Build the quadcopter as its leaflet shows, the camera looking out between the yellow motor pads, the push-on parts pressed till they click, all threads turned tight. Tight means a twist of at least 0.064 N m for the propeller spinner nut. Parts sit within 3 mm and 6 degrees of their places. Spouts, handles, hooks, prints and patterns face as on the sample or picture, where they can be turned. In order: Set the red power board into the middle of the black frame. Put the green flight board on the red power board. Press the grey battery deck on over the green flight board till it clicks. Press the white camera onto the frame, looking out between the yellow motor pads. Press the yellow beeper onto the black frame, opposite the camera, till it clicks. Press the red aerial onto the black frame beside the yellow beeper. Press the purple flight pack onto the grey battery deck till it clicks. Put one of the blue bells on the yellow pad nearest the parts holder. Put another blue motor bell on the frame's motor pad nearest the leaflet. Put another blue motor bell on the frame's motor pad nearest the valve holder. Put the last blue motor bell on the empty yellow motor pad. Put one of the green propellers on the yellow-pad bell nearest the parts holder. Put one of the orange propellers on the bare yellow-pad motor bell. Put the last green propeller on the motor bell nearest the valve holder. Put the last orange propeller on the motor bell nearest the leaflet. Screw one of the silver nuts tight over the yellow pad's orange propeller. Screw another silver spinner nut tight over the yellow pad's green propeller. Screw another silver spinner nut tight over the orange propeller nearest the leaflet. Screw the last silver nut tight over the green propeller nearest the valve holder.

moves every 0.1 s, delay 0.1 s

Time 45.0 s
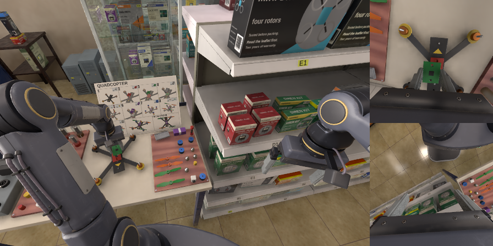C545 R568602301500600500403500522110e582538224 L417658359500600500408500460039e426546302

L494510498
L499506499500500501500
hold
hold
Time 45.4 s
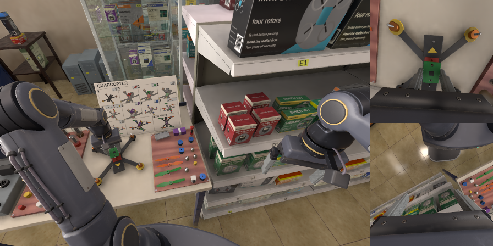C545 R568602301500600500403500522110e582538224 L415661359500600500408500460039e425548304

hold
hold
L500502499
L500504499
L501505498
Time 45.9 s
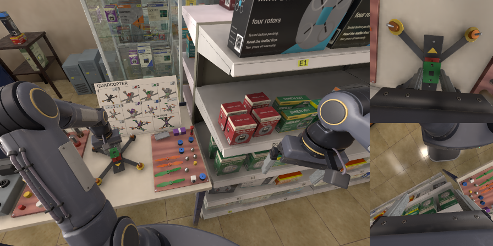C545 R568602301500600500403500522110e582538224 L415662359500600500408500460039e425548304

L501504498
L500504499
L500504500
L500504499
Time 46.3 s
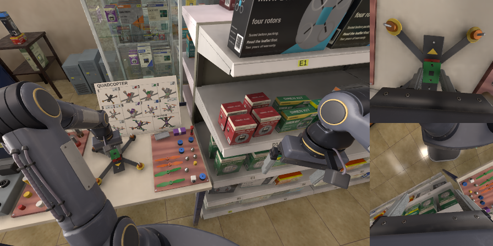C545 R568602301500600500403500522110e582538224 L415665359500600500408500460039e425549306

L500504499
L500504499
L500504499
L500504499
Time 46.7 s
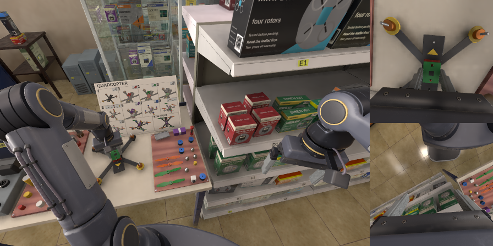C545 R568602301500600500403500522110e582538224 L415667359500600500408500460039e425550307

L500503499
hold
L501500499
hold
hold
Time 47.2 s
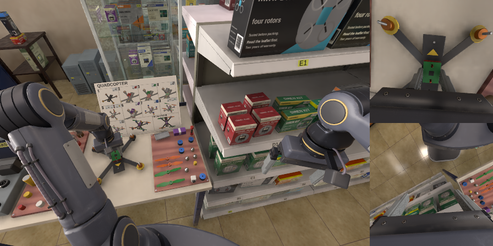C545 R568602301500600500403500522110e582538224 L415668359500600500409500460039e425550307

L500500499500500500510
hold
hold
hold
hold
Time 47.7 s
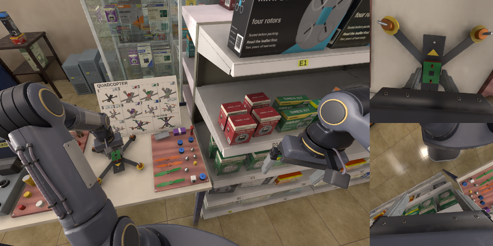C545 R568602301500600500403500522110e582538224 L415668359500600500409500460049e425550308

hold
L501489500
L504481502500502500505
L513479508500512500500
L522483513500522500500
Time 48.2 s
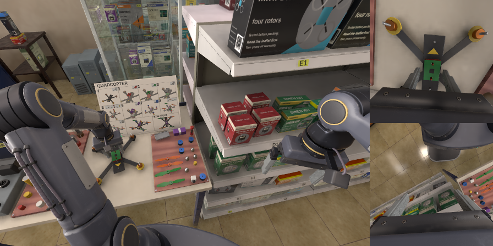C545 R568602301500600500403500522110e582538224 L417663359500600500407500462054e426548305

L530487520500528500500
L535492523500531500500
L538496525500533500500
L538499524500532500500
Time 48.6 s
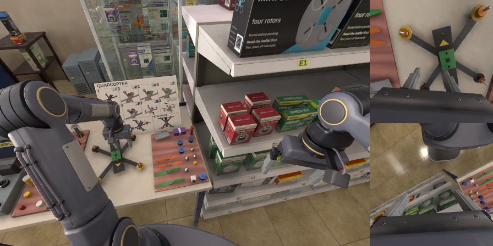C545 R568602301500600500403500522110e582538224 L430659368500600500400500504054e428550309

L538501524500533500500
L538502525501533499500
L538503524501533499500
L537503524500532500500
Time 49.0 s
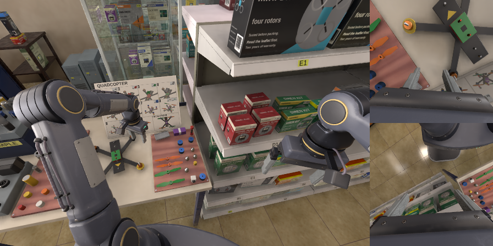C545 R568602301500600500403500522110e582538224 L446659379500600500413500550054e432555318

L536505524500531500500
L535507523500530500500
L533510521501527500500
L526512517501522500500
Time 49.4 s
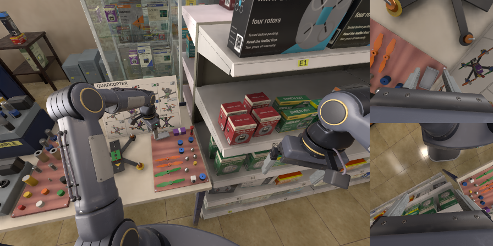C545 R568602301500600500403500522110e582538224 L461662390500600499444500583054e438564328

L516511510501515500500
L507509504500508500500
L503505501500504500500
hold
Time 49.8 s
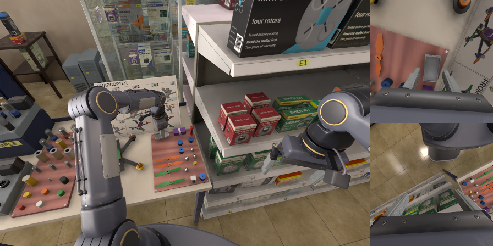C545 R568602301500600500403500522110e582538224 L467667394500600500462500592054e440568332

hold
hold
L499508499
L500515499
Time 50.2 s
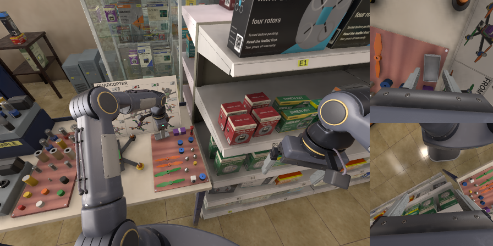C545 R568602301500600500403500522110e582538224 L467668394500600500462500593054e440569332

L500515499
L500509500
L499505499
hold
